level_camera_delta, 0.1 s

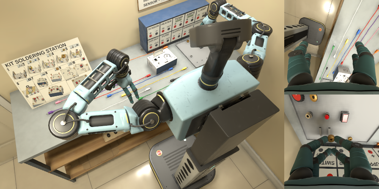R 383 863 1071, -12 97 22, -86 1 -51, 12, tips 19 -15 131, 19 13 131, -19 5 130, -19 -6 130. L -123 747 506, -1 100 0, -72 -1 69, 112, tips 19 66 131, 19 -66 131, -19 -66 131, -19 66 131. Base. Camera 963, -4 84 54, 100 5 0

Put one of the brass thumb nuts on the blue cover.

R458492465499484499488t500508497i500488495m500488495r500511495 L500500500500500500500 B500500500
